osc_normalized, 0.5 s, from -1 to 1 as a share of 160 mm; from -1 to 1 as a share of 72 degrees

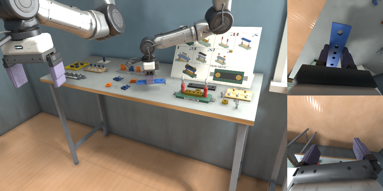R 547 -257 1118, 0 0 -100, 0 -100 0, 94. L -11 -83 867, 0 -1 -100, -99 -14 0, 36. Base. Camera 968 80 1304, -87 -18 -47, -16 98 -8

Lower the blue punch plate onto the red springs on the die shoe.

[0.000, 0.000, 0.000, 0.000, 0.000, 0.000, -1.00, 0.161, 0.575, 0.345, 0.000, 0.003, -0.174, 1.00, 0.000, 0.000, 0.000]
